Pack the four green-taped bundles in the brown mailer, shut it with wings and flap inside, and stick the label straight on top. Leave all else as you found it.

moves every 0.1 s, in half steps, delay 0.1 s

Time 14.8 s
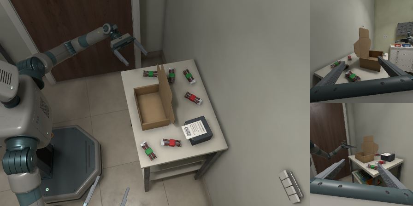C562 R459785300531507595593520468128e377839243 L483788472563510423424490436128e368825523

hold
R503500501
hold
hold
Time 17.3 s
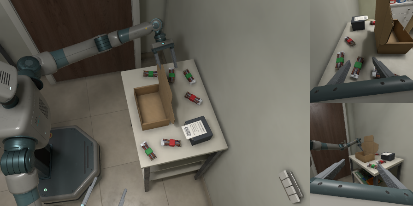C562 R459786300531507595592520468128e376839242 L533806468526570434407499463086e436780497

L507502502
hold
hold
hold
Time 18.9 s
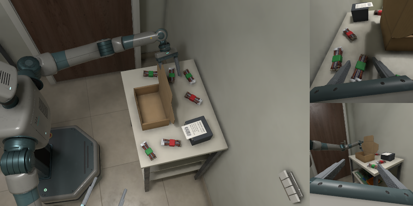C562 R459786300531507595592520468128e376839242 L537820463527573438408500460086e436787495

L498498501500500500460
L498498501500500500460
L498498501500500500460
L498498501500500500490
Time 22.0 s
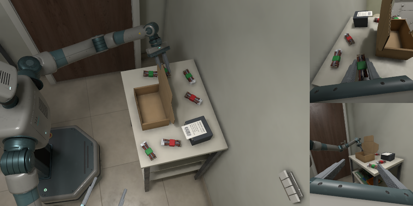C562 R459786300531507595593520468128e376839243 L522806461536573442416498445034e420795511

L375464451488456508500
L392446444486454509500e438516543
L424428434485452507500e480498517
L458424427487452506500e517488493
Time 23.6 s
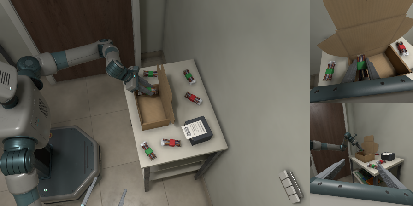C562 R459786300531507595592520468128e376839243 L505796424568573505510498401034e439784491

L500504481504480501500e527460466
hold
L497500499
hold
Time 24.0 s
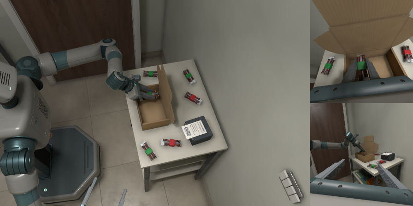C562 R459786300531507595592520468128e376839243 L506797420566573515522500402034e442779487

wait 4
L499498503
hold
hold
L503516503e497496505
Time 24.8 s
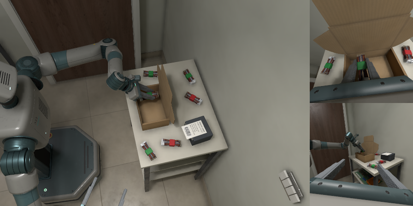C562 R459786300531507595592520468128e376839243 L506797420566573515522500402034e442779487

L508536506e491490519
L513562508e488486527
L515578508e488500521
L514578506e490514514
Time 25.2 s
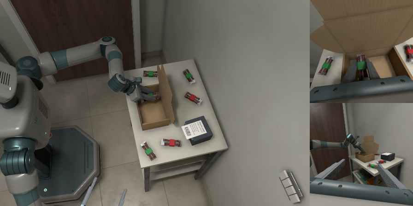C562 R459786300531507595592520468128e376839242 L508805421566573515522501402034e441778490

L513570507498498501500e492526507
L508556506e493528504
L505546503e494526502
L501532502499500498500
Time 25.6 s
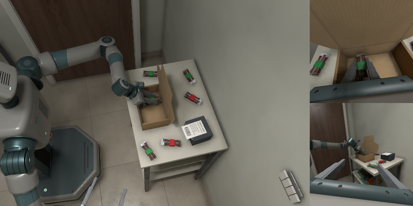C562 R459786300531507595592520468128e376839242 L510816422566574516523500403034e440782491

L501518502499500498516
hold
hold
L498500501
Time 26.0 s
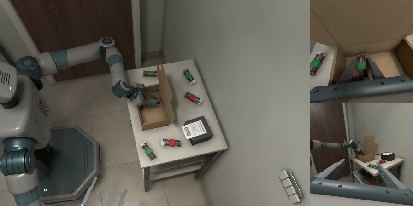C562 R459786300531507595592520468128e376839243 L510818422566573515523500403050e439783491

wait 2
L489480499
L480458498500502500509
L473424496497510499500
L468402498495518497520
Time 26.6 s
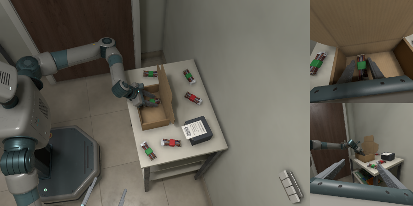C562 R459786300531507595592520468128e376839243 L509815422567573515522500403059e439781491

L471390501491530497500
L475394514488540495509
L480414544490546495500
L484438581492546494500
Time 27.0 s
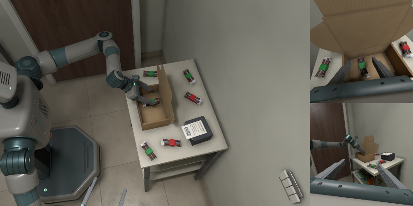C562 R459786300531507595593520468128e376839243 L505799422569572501506495400083e434774502

L486468614494542495500e373496635
L488490634496538495500e362502626
L493510643501532496500
L502518644503528495500
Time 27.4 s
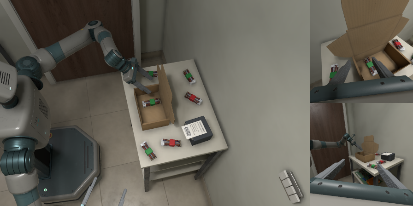C562 R459786300531507595592520468128e376838243 L503794439569571483483492402083e414774522

L521526638503528495500
L544530631503528495500
L575530611503530495500
L602530589504530492500
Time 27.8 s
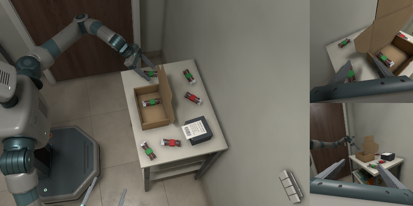C562 R459786300531507595592520468128e376838243 L507798460567569473468494405083e400776531

L624524559503528491500
L637522534503526491500
L643518513501522491500
L647518501502522493500
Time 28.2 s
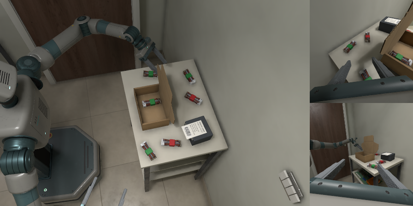C562 R459786300531507595592520468128e376838243 L526803470564567463453497412083e409779524

L646516496502520493500
L641514493502520493500
L621512491502516493500
L598510492502512493500
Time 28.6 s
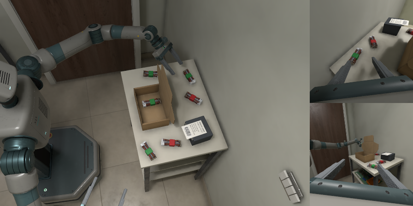C562 R459786300531507595592520468128e376838243 L549805470561565456443498418083e427779508

L565506492501508496500
L534502494501504497500
hold
hold
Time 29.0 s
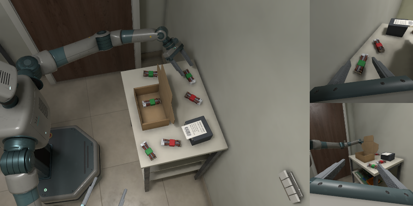C562 R459786300531507595592520468128e376838243 L560807469560564453439499421083e435777499

hold
hold
hold
hold
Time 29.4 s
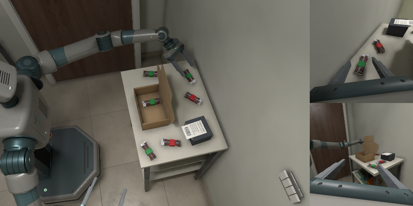C562 R459786300531507595592520468128e376838243 L560807468561564453439500421083e435777499

L497496499
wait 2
L505510494500502500500
L510526491500504500500
L516542484
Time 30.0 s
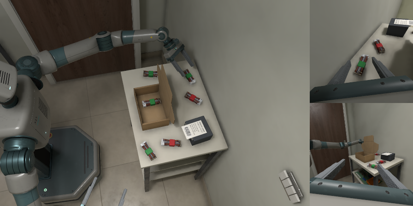C562 R459786300531507595592520468128e376838243 L561808468560564453438500421083e436777497

L519550481500504500500
L519550481
L516546484
L511534488
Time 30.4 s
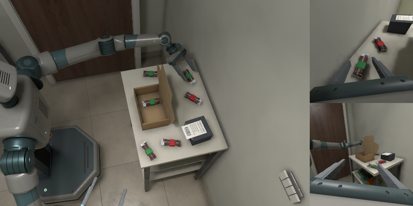C562 R459786300531507595592520468128e376838243 L564816465559564452437500422083e440780491

L506520494
L501508497
hold
hold
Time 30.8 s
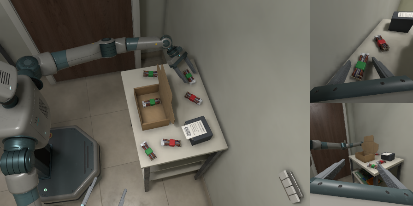C562 R459786300531507595592520468128e376838243 L565819464559564452437500422083e441781489

L496498501500502500460
L496498501500502500460
L498498501500500500460
L498498501500500500490
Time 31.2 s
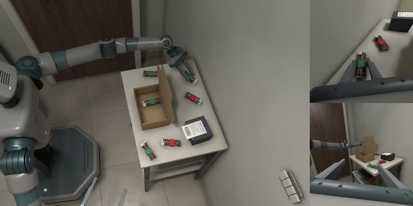C562 R459786300531507595592520468128e376838243 L565819464559564451436500423035e441780489

L498498501500500500490
L496498501500500500490
L496498499500500500490
hold
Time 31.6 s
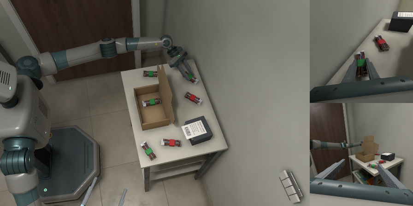C562 R459786300531507595592520468128e376838243 L565819464559564451437500423034e441780489

hold
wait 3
R510506520494496495469 L495476504
R527514540487490493460 L489454506
R548524571479484486460 L473428508500496500500
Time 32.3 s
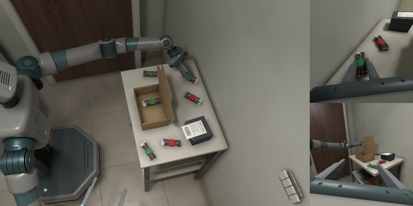C562 R460786301531508595593519468102e378838243 L565818464559564451437500423034e440779490

R562530589472480484482 L451418511500492500500
R565532593469478482500 L424432512498488501500
R561530586470478484500 L402452510498484501500
R558530576470476486500 L383476508497482503500
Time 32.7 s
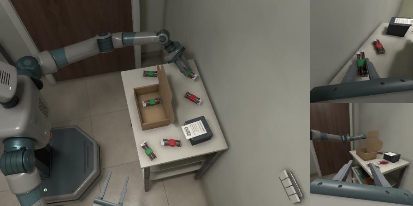C562 R470791314521519596597508477070e393832242 L558807466561565455441500420034e431778504

R558530570467474488500 L367484504497478503500
R559528567465470490500 L354486504495476504500
R560528563463468491500e639442540 L348484504495474504500
R559528561462466493500 L345480501495474504500e388484584
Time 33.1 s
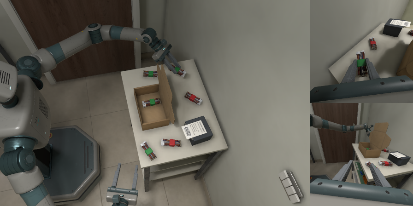C562 R479796325508535594600499492070e412824245 L538804467566565462452499413034e413779522

R558528557462466493500 L346474497495474506500
R557526555463466495500 L350462489495474506500
R557524553463466495500e617424566 L357448480495474506500
R557524553463466495500e609410560 L369438464497472505500
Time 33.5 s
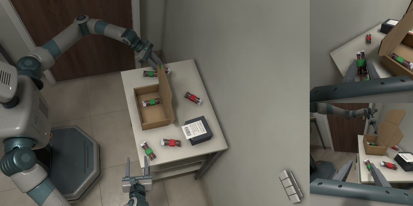C562 R489801334491552585599497512070e433815255 L515800467570566471465496406034e397775532

R558524551462466493500e601396554 L386434444497468503500
R554524546465468494500e590396553 L411444417499464503500
R546520538471474495500e571410547 L447464391501460502500
R533514525479482494500e551430534 L479488374504456499500
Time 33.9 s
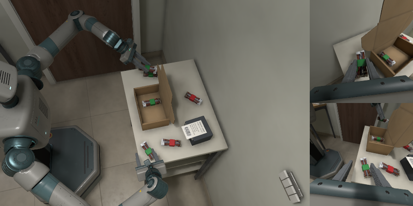C562 R498805343477568570595499531070e448799263 L497791458573567483482494402034e400771531

R519506513488490495500e528460521 L507508363506456498500
R510502505e513478508 L523518361507456496500
Re506492505 L532526362507458496500e671496332
L531528373507460496500e644472339
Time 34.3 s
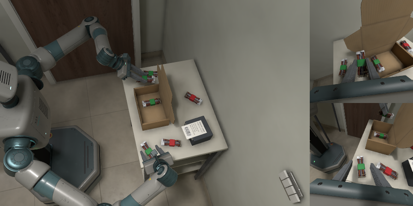C562 R501806345474573563593500538070e451794265 L498792438575566502505497400034e427771510

L525524393507468496500e610456358
L518516423505476496500e577456398
L508508458e539472439
R496496501 L503502482
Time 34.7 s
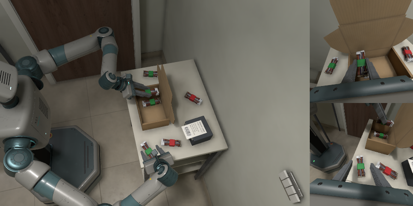C562 R502807345475573563593500537070e451794265 L502796421574565518523500403034e441765491

hold
hold
hold
hold
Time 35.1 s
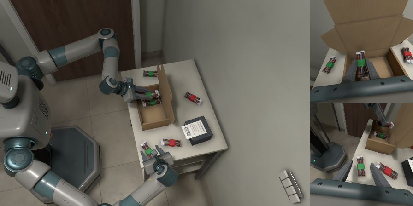C562 R501806345475573563593500537070e451794265 L503797420574564519524500403034e442764490

hold
hold
R497498503 L499500503
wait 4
R495512506e499496498 L501512502e499494503
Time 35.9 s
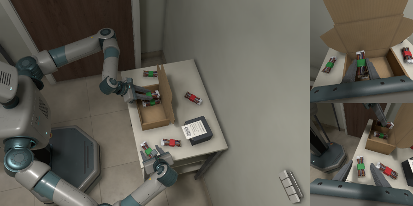C562 R501806345475573563593500537070e451794265 L503797420574564519524500403034e442764490

R493528511e494494489 L505528503e497488505
R490544514e496494489 L509544501e497498505
R489552518500502500500e490518495 L509552501
R489552518 L509550501
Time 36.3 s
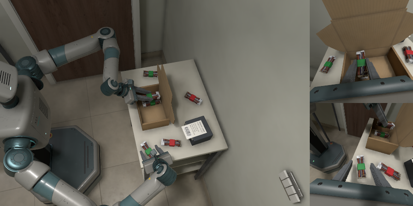C562 R500812347475573563593500537070e450794263 L504803420574564519524500403034e441764491

R490550520 L507546502
R492536515 L505538503
R493522511 L501534502
L501524502499502498500
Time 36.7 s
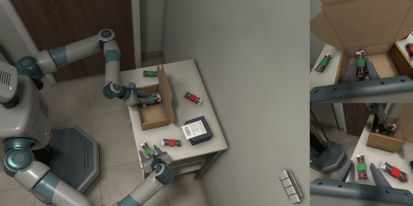C562 R499819349475573564593500537070e448798263 L505810420574565519524500403034e441768491

L498514501
hold
L498502501500500500500
hold
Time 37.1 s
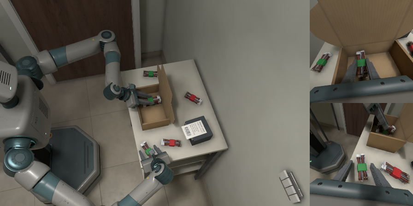C562 R499819350475573564593500537070e448799264 L505812420575564518524500403034e441769491

R498498501500500500460 L499498503500500500516
R498498501500500500460
R498498501500500500460
R498498501500500500460 L498498501
hold
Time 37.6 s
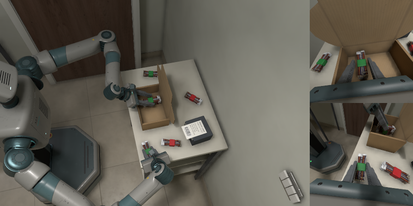C562 R499819350475573564593500537035e448799264 L505812420575564518523500403050e441769492

hold
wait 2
R497476499 L489482499
R499454498 L482464497500500500504
R503424503500508500500 L478436503498504501500
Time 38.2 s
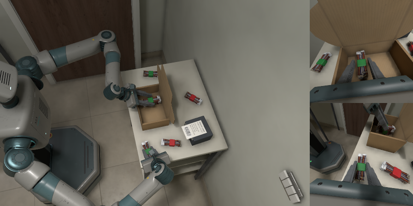C562 R499818349475573564593500537034e449798263 L505811420575564518523500403050e441768491

R504408511500518500500 L481418514498508501513
R507414527502532499500 L498410539496518499500e456452566
R508430539503542501500 L510418566493524498503e430458596
R507448550504548501500 L513438594495524497500e409472615
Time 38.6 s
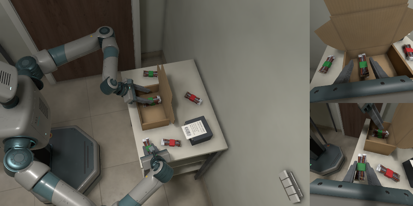C562 R500806351482573566596500527034e450793262 L503799423575564513518499402066e436761499

R509456554504552501500 L505462614496522499500
R509462556504552501500 L493486624499518498500
R511464555504552501500 L486504626502514499500
R511466555505552503500 L481522626502512499500e385522593
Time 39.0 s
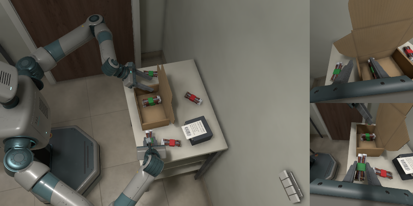C562 R502799360500572569600500499034e449792261 L504793440577564503506497400066e419761518

R512466557505552503500 L483534625502510499500e384522585
R512468559505552503500 L486548620504512499500e385526574
R513468561505552503500 L488558613504512501500e392528564
R514472563505552503500 L490556595504512501500e410528547
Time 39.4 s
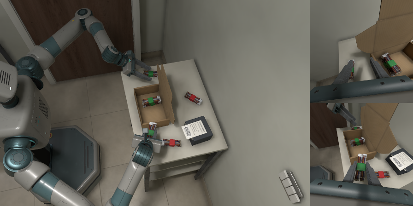C562 R504794369519571568596502471034e451790263 L502799459577564499500499400066e401765531

R514476563505552503500 L492546574503510501500e429522535
R511484562503552503500 L494528546e456514520
R509490560501552502500 L497514522e482506508
R507496556499552503500 Le496502501
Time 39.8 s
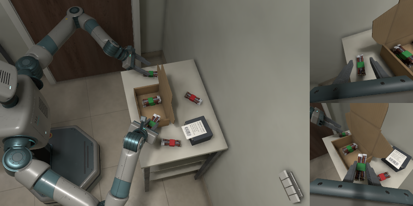C562 R507791379536570561584505445034e456788271 L501806471576564496495500400066e392767535

R504504553498552501500
R502506552498552501500
R497512551496552499500
R495514550496552499500
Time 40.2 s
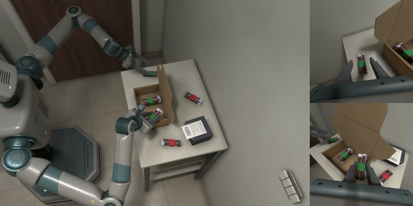C562 R508792387551571548565504424034e462786285 L501807471576565496495500400066e391767535

R494516548494552500500
R494516548494552500500e531470610
R492516547494552500500e529448604
R493512538496544499500e524432581
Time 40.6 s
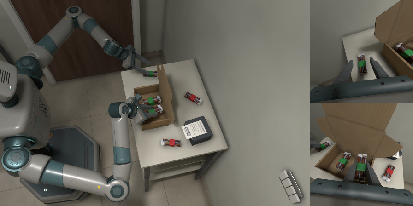C562 R508795395562573530541502409034e467783302 L501807472576565496495500400066e391767535

R493510530497536499500e516438564
R495506516498522501500e510454537
hold
hold
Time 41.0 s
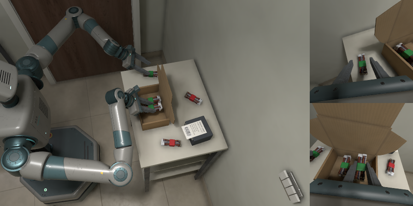C562 R507797401567573516523500403034e469774310 L501807472576565496495500400066e392768535

hold
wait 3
R499498496
L499496496
R498498494
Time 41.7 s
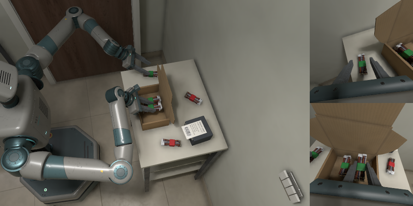C562 R507797401566573515523500403034e470774310 L501807471576565496495500400066e392768535

hold
hold
hold
hold
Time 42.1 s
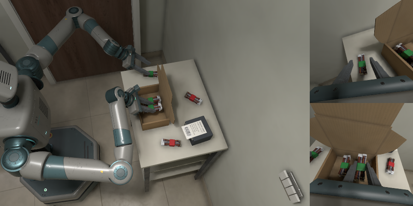C562 R507797400566573515523500403034e470774310 L501807471576565496495500400066e392768535

R502516499e500498494 L505512496e504500499
R506536500e499498490 L513526496
R513562502e498512486 L522542497500502500500
R516578503e496532487 L526548496
R515580501e494542495 L527552498
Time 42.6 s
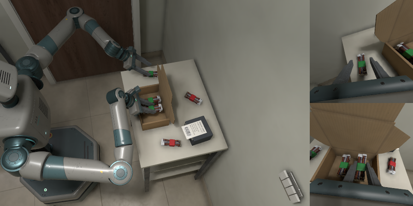C562 R508803401567573515522500403034e469775308 L504811471576565496494500400066e394769534

R513570500e494542495 L522546497
R508556499e494536495 L516532499
R504546499e495530497 L510518497
R502532499
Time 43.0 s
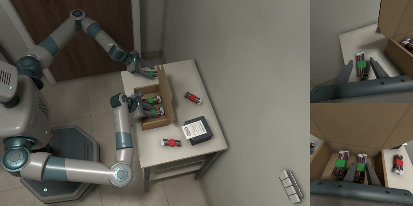C562 R510815401566573515523500403034e468781307 L508818471576565495494500400066e396772533

R499518498
hold
hold
hold
